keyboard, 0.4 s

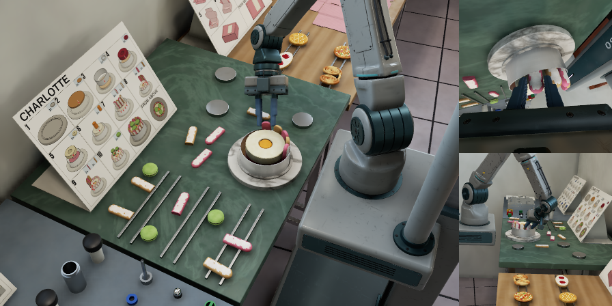R 93 980 1009, -1 68 -73, 96 -21 -21, 26. Base. Camera 1065, 0 74 67, 100 1 0

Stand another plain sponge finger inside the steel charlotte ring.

> d6 r8 s2
